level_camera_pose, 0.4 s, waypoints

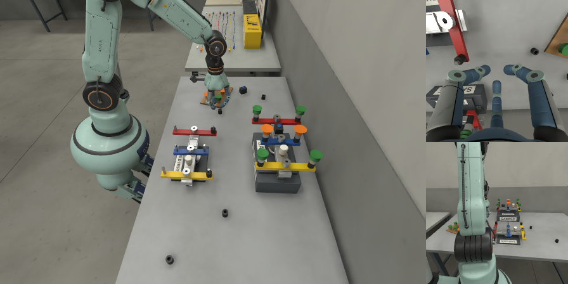R -3 565 756, 1 100 -1, 61 0 80, 28, tips 0 -22 146, 19 11 147, -19 11 147. Base. Camera 723, -2 73 69, 100 3 0
R499641439501600499561500580028t500500500i500500500m500500500 B500500500

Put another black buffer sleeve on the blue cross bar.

R506664471501600500560499580029m499499500
